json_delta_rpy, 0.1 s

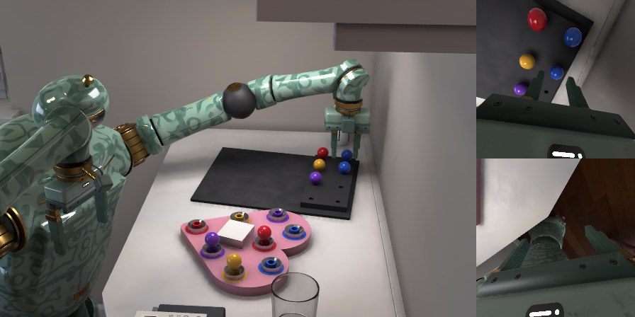R 369 -184 160, 0 0 -100, 0 -100 0, 110. L 655 511 84, -1 1 -100, 92 39 0, 44. Base. Camera 1093 -946 808, -41 80 -44, 89 46 -1

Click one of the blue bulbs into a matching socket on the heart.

{"left": {"position": {"x": 0.3, "y": -0.5, "z": -1.5}}}
